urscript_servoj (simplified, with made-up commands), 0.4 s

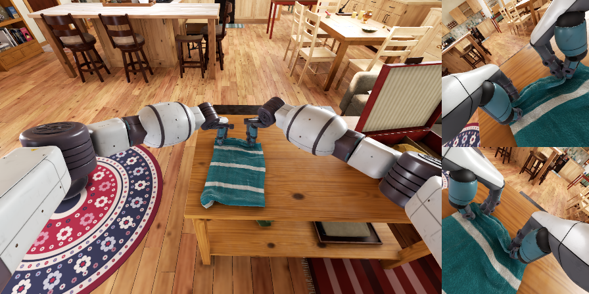R joints 84 33 -73 74 52 -59 35, 873 -153 807, -14 1 -99, 98 16 -14, 0, tips 22 49 154, 31 63 155, 7 62 154. L joints 94 22 -93 70 49 -45 51, 899 -8 803, 1 -6 -100, -97 25 -2, 23, tips 21 -34 153, 30 -75 155, 6 -78 154. Torso joints 483. Base. Head 0 45. Camera 195 0 1449, 71 0 -71, 0 -100 0
right: servoj([1.4672, 0.5764, -1.2659, 1.2964, 0.9161, -1.0278, 0.6090])
right: rq_move(255)
right: set_thumb([0.022, 0.049, 0.154])
right: set_index([0.031, 0.063, 0.155])
right: set_middle([0.007, 0.062, 0.154])
left: servoj([1.6410, 0.3833, -1.6179, 1.2199, 0.8598, -0.7801, 0.8926])
left: rq_move(207)
left: set_thumb([0.021, -0.034, 0.153])
left: set_index([0.030, -0.075, 0.155])
left: set_middle([0.006, -0.078, 0.154])
set_torso([0.483])
set_base([0.000, 0.000, 0.0000])
set_head([-0.0017, 0.7854])

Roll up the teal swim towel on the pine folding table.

right: servoj([1.4676, 0.5757, -1.2658, 1.2949, 0.9156, -1.0274, 0.6093])
right: rq_move(254)
right: set_thumb([0.026, 0.086, 0.136])
right: set_index([0.028, 0.037, 0.143])
right: set_middle([0.007, 0.051, 0.148])
left: servoj([1.6366, 0.3900, -1.6173, 1.2313, 0.8511, -0.7821, 0.9005])
left: rq_move(238)
left: set_thumb([0.021, -0.042, 0.153])
left: set_index([0.030, -0.066, 0.155])
left: set_middle([0.006, -0.072, 0.155])
